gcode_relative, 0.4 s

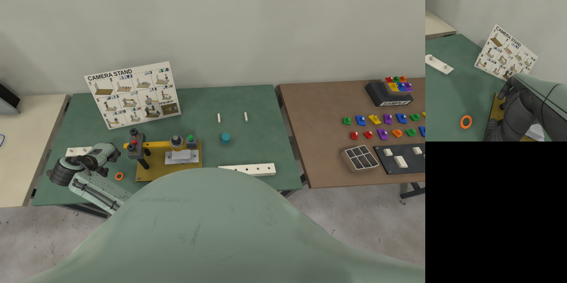R 451 415 163, 0 -1 -100, 99 -13 0, 32, tips 21 21 132, 21 92 132, 8 52 90, -13 49 79. Base. Camera 95 -4 942, 49 -3 -87, -6 -100 0

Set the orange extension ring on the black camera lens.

G91 G1 X-6.1 Y22.3 Z-89.1 A-0.3 B0.1 C-1.9 S31.8
